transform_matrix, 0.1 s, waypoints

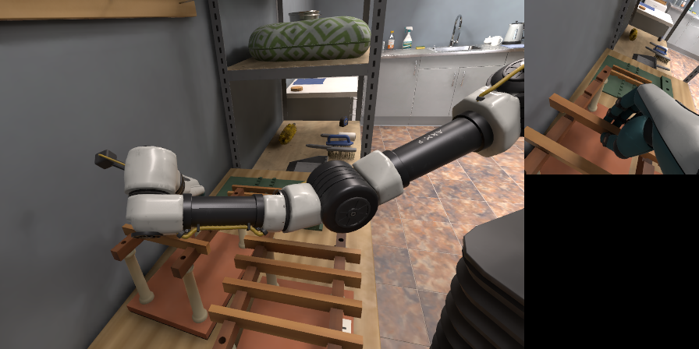R 604 -457 222, 23 -23 -95, -58 -81 6, 9, tips 14 34 124, 21 58 125, 4 57 125, -13 55 122, -27 54 110. Base. Camera 559 104 583, -25 -84 -47, -94 33 -9
matrix: 0.780 -0.583 0.228 0.604 -0.537 -0.811 -0.233 -0.457 0.320 0.059 -0.945 0.222; gripper: 0.009; thumb: 0.014 0.034 0.124; index: 0.021 0.058 0.125; middle: 0.004 0.057 0.125; ring: -0.013 0.055 0.122; little: -0.027 0.054 0.110
base: 0.000 0.000 0.000

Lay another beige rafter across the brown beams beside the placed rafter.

matrix: 0.773 -0.586 0.243 0.604 -0.542 -0.809 -0.230 -0.457 0.331 0.046 -0.943 0.215; gripper: 0.000; thumb: 0.014 0.039 0.123; index: 0.021 0.054 0.124; middle: 0.004 0.056 0.124; ring: -0.013 0.053 0.122
